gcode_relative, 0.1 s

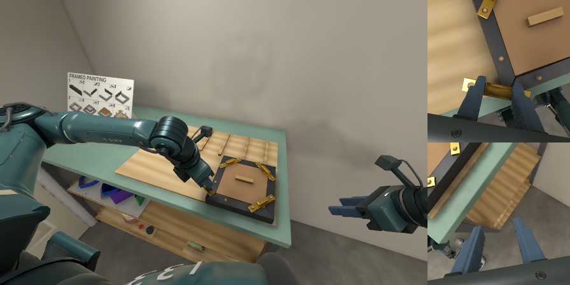R 414 -217 87, 36 40 -85, 73 -68 -1, 40. L 372 150 93, 30 -19 -94, -52 -85 1, 35. Base. Camera 111 29 462, 74 26 -62, 33 -94 0

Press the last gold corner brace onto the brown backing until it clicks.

T2 G91 G1 X-0.6 Y-6.2 Z-0.7 A-0.1 B-0.1 C-3.4 S24.8
